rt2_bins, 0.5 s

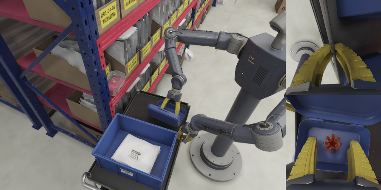R 567 -180 895, 44 32 -84, 58 -82 -1, 91. L 596 15 856, 21 -26 -94, 58 -74 33, 6. Camera 1116 501 1959, -31 -62 -72, -89 45 -1

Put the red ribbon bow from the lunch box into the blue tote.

0 139 136 108 128 128 129 46 127 128 129 128 128 128 254
